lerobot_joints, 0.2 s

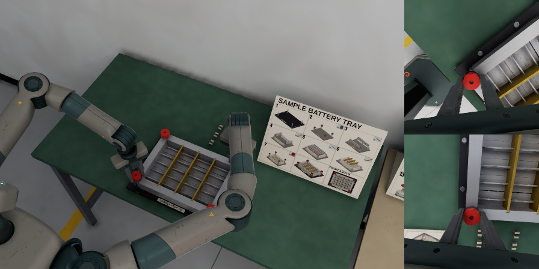R joints 85 41 -89 67 -93 87 31, 737 -381 83, 0 0 -100, 10 100 0, 37. L joints 99 8 -108 104 -85 71 -27, 513 -51 84, 0 0 -100, 86 -51 0, 37. Torso joints 677. Base. Camera -57 -667 1455, 51 28 -81, 44 -90 -3
{"right_j1.pos": 85.3, "right_j2.pos": 41.0, "right_j3.pos": -88.6, "right_j4.pos": 66.7, "right_j5.pos": -92.9, "right_j6.pos": 86.8, "right_j7.pos": 31.3, "right_grip.pos": 29, "left_j1.pos": 99.2, "left_j2.pos": 8.5, "left_j3.pos": -108.4, "left_j4.pos": 104.2, "left_j5.pos": -85.3, "left_j6.pos": 71.3, "left_j7.pos": -27.4, "left_grip.pos": 29, "t1.pos": 676.5, "forward.pos": 0.0, "left.pos": 0.0, "turn_left.pos": 0.0}

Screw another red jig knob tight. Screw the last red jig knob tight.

{"right_j1.pos": 85.4, "right_j2.pos": 40.9, "right_j3.pos": -88.0, "right_j4.pos": 66.7, "right_j5.pos": -93.1, "right_j6.pos": 87.5, "right_j7.pos": 67.2, "right_grip.pos": 21, "left_j1.pos": 98.9, "left_j2.pos": 8.7, "left_j3.pos": -107.5, "left_j4.pos": 104.2, "left_j5.pos": -85.3, "left_j6.pos": 72.3, "left_j7.pos": -64.0, "left_grip.pos": 21, "t1.pos": 672.2, "forward.pos": 0.1, "left.pos": -0.2, "turn_left.pos": 0.0}
